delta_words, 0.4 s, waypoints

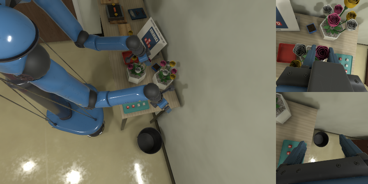R 263 823 269, 50 86 1, 54 -30 -79, 94. L 178 813 552, 52 85 12, 23 0 -97, 35. Base. Camera 1856, 13 92 38, 99 -14 0

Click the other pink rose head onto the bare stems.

R right 0 tipaway 0 L left 1 down 7 tipaway 0 close 10 B500501500
